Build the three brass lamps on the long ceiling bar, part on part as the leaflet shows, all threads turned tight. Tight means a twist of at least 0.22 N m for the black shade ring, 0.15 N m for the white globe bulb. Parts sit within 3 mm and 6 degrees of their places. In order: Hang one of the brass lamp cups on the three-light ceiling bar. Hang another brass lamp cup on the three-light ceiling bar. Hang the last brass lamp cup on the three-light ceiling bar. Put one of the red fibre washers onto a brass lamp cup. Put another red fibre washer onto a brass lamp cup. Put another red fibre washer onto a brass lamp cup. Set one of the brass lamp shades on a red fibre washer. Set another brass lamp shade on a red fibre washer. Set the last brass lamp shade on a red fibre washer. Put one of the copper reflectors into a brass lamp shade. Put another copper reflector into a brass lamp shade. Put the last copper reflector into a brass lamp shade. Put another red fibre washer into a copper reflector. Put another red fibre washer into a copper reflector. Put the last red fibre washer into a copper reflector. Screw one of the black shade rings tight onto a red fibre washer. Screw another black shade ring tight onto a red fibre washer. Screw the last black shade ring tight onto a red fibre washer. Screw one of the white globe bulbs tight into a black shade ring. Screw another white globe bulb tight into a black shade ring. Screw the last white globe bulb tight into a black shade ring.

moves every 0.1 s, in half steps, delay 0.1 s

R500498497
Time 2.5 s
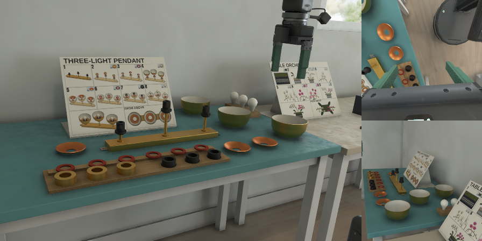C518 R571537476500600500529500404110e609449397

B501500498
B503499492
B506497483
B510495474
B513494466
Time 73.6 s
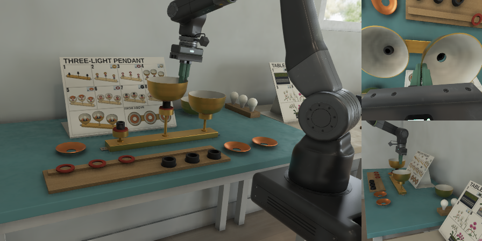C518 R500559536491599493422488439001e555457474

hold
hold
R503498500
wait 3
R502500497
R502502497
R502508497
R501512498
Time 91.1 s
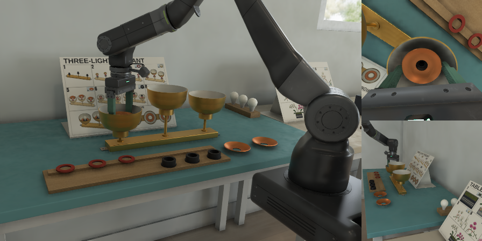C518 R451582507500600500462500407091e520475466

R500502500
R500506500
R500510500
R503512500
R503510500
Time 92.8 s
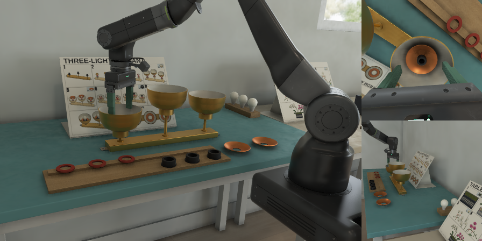C518 R451576507500600500462500407094e522473466

R555406484500502500500
R580430477500504500500
R601460476500506500500
R621484476500506500500
R630496480500506500500
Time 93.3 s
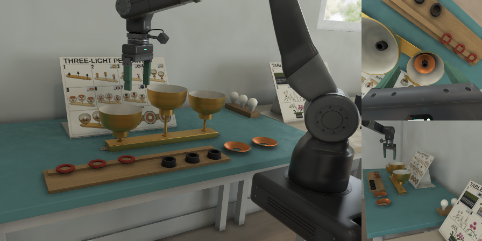C518 R468556502500600500459500409101e541459460

R634500485500506500500
R630510493498506499500
R627526500498506499500
R621546508501506498500
R614562511501506498500
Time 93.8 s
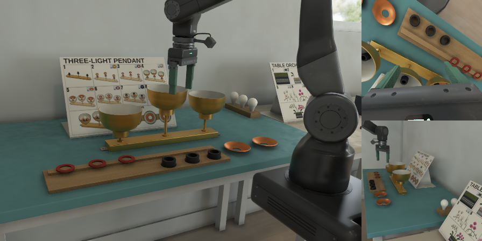C518 R499557500499600500455500411101e565450454

R608572516500506500500
R604576521498506499500
R602578527
R600580530501504498500
R593582530503506500500
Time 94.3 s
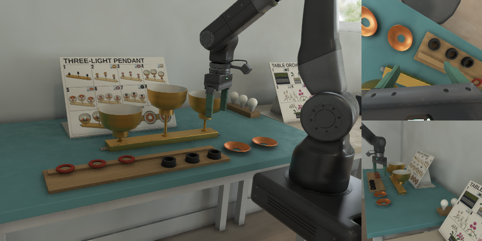C518 R531577506500600499450499413101e569449458

R578586529
R559578524501502498500
R540560517501502498500
R523534510
R509514502
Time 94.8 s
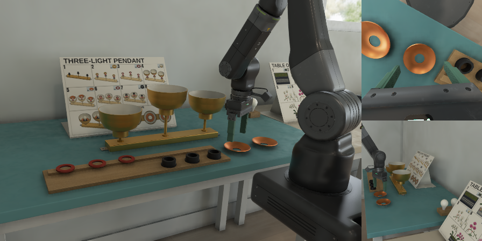C518 R548597512500600500447500415101e561455475

R503502500500500500500
hold
hold
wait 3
R498500499
hold
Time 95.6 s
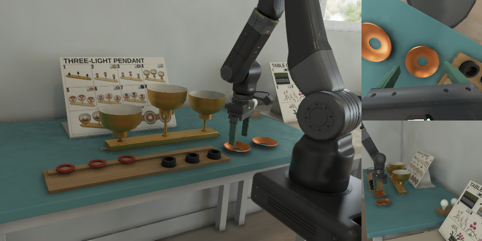C518 R550600513500600500447500415101e560456477

hold
R500500500
hold
R500502500
R500514500
R500528500
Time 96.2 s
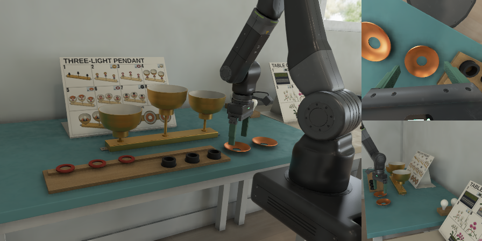C518 R550600513500600500447500415101e559457478

R501530498
R501524498500500500497
R501514498
hold
hold
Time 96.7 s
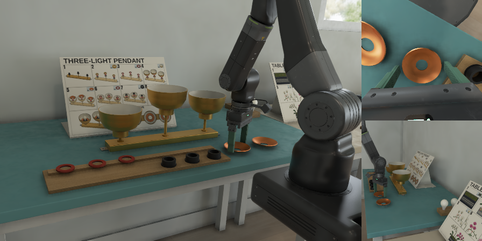C518 R550606513500600500447500415101e554460483

R500498500500500500497
hold
R500498500500500500497
hold
R501500498500500500497
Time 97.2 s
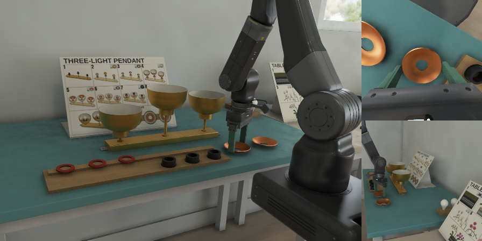C518 R550606513500600500447500415092e554460483

hold
R501500498500500500497
hold
R501496498
R501480498
R500454500
R496420505502498501500
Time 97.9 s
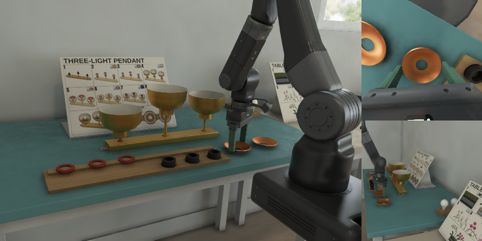C518 R550605513500600500447500415090e556459482

R494394508500494500500
R490376513500492500500
R487372518500490500500
R481380526500484500500
R471398536500478500500
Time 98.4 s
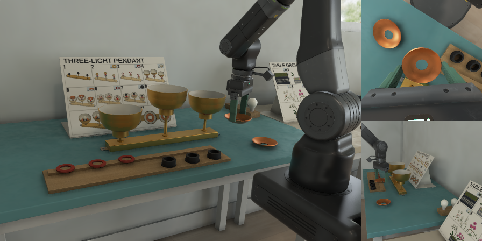C518 R548577516500600500452500412090e574449461

R456428555500466500500
R444458571500456500500
R436484585500450500500
R434498588500448500500
R441510576500452500500
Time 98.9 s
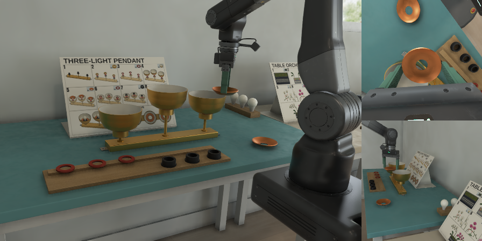C518 R535560531500600500483500401090e572450464

R452522561500462500500
R471540538502476501500
R486556519502488501500
R496554505
R500540500
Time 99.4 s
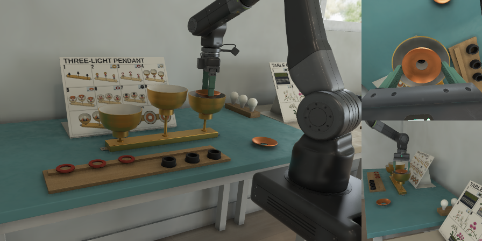C518 R524569545500600500513500401090e559457479

R502520497
R502506497
hold
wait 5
R501500498
R501504498
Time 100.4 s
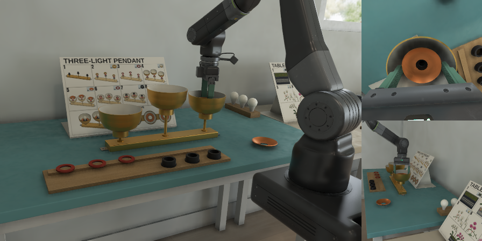C518 R524575546500600500513500401090e557459481

R501510498
R501512498
R501510498
R501508498
hold
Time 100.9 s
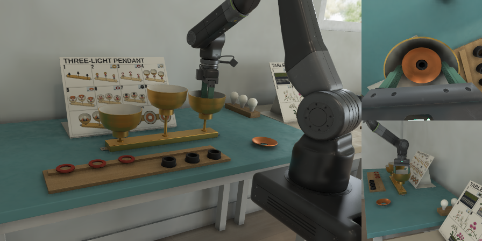C518 R524578546500600500513500401090e556459482

R501500498
hold
hold
R501498498500498500505
hold
hold
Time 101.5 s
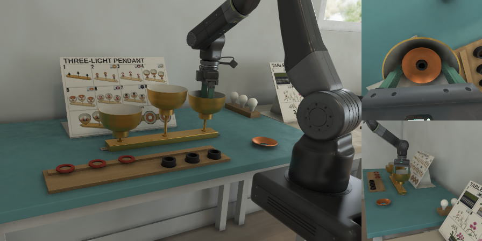C518 R524578545500600500514500401090e556460483

hold
hold
hold
R501488498
R501470498
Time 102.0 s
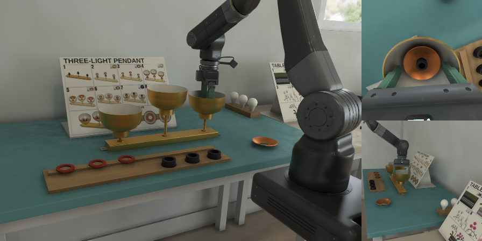C518 R524578545500600500514500401095e556460483

R505448496
R514434495
R537440488500500500506
R567460478
R596482469
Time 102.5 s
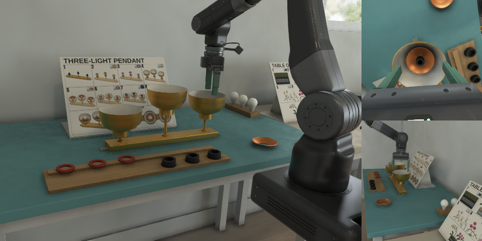C518 R527566544500600500514500401095e562455476

R615498464
R616526462
R605558466
R592586471
R583600472
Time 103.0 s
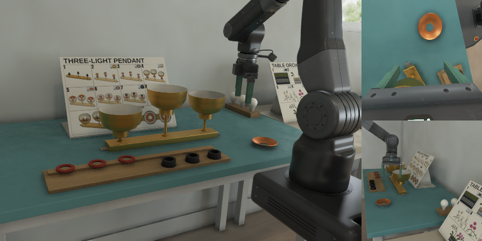C518 R555570536499600500514500401101e575451469

R576602475
R572598477
R560582480
R544558485
R524534491
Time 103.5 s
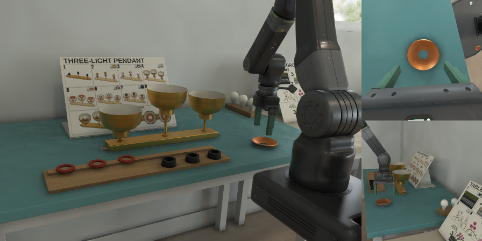C518 R576597530499600499514500401101e574456485

R511514496
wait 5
R498500499
hold
hold
hold
